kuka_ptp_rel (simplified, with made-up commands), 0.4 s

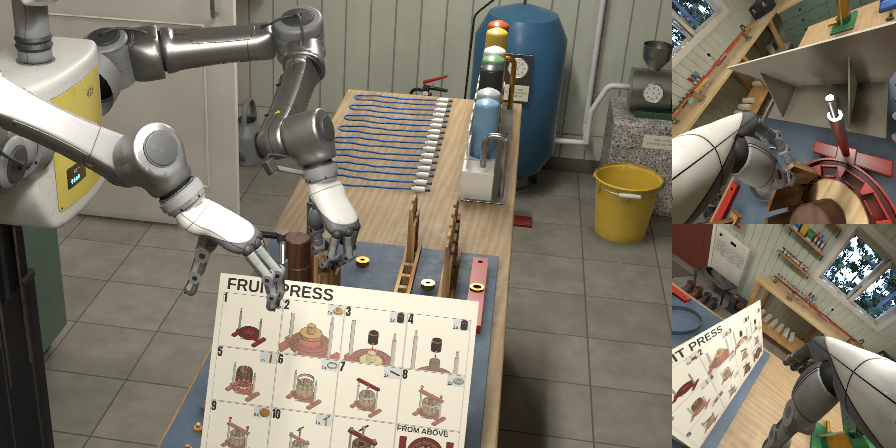R joints -6 134 -4 129 85 -29 57, 536 -426 362, 0 0 -100, 100 0 0, 104, tips 9 -10 133, 25 112 135, 7 113 135, -11 113 131. L joints 92 39 -90 112 68 -58 61, 595 -43 214, -15 12 -98, -76 62 19, 4, tips 16 -37 136, 26 -57 132, 2 -57 129, -11 -44 71. Torso joints 834. Base. Camera 898 -1660 1110, -15 88 -45, 98 18 2

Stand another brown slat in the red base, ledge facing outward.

L: PTP_REL {A1 -0.99, A2 -0.43, A3 -0.45, A4 -0.31, A5 -1.31, A6 0.32, A7 0.32}
L: GRIP(0.0)
